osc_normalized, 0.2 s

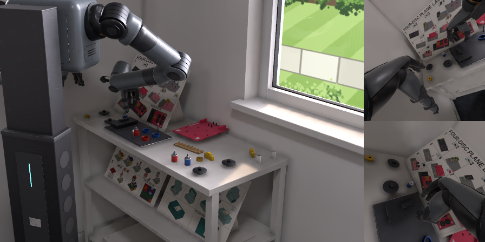R 485 -73 101, 0 -3 -100, 100 9 0, 40, tips 17 19 123, 26 75 125, 6 75 125, -13 40 67. L 419 180 194, 0 0 -100, -94 34 0, 96, tips 17 13 122, 29 -106 123, 6 -107 125, -18 -107 121. Base. Camera -1542 -1036 849, 89 31 -34, 33 -94 0

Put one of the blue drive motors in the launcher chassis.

[0.228, 0.169, -0.003, 0.017, 0.013, 0.278, 0.17, 0.000, 0.000, 0.000, 0.000, 0.000, 0.000, 0.000, 0.000, 0.000, 0.000, 0.000, 0.000, 0.000, 0.000, 0.000, 0.000, 0.000, 0.000, -1.00, 0.000, 0.000, 0.000, 0.000, 0.000, 0.000, 0.000, 0.000, 0.000, 0.000, 0.000, 0.000, 0.000, 0.000, 0.000]
